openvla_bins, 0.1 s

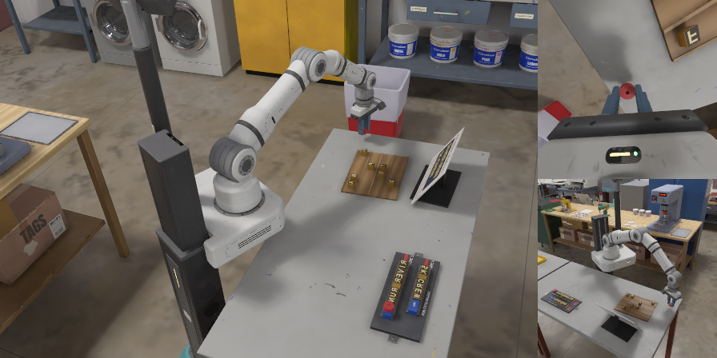R 379 -196 2165, 9 79 61, -71 48 -51, 27. Base. Camera 1244, -9 -79 -61

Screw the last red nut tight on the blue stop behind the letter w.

128 129 106 128 129 128 41 128 128 128
